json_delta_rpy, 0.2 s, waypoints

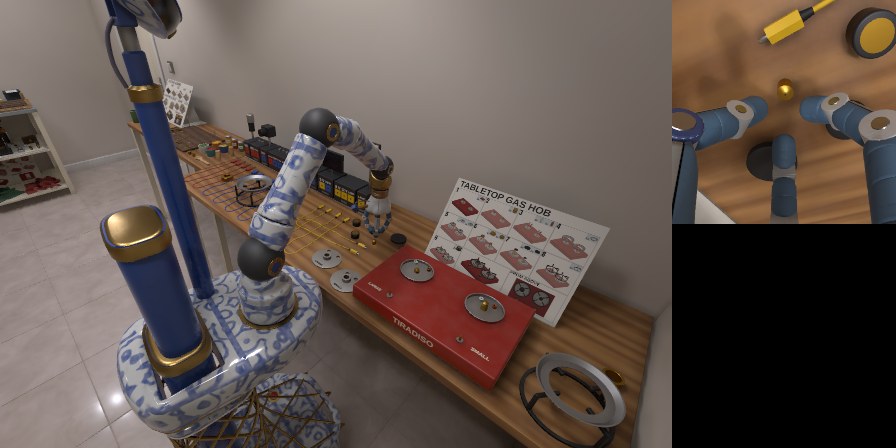R 539 86 60, 1 0 -100, 71 70 1, 26, tips 0 -21 146, 18 11 146, -18 10 147. Base. Camera -168 -584 731, 51 66 -56, 79 -61 1

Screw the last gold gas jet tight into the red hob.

{"arm": {"position": {"x": -3.5, "y": 0.8, "z": -17.2}, "rotation": {"roll": 0.0, "pitch": 0.0, "yaw": -0.1}, "index": {"index_x": -0.4, "index_y": -0.2, "index_z": -0.1}, "middle": {"middle_x": 0.3, "middle_y": 0.0, "middle_z": 0.0}}, "base": {"forward": 0.0, "left": 0.1, "turn_left": 0.0}}
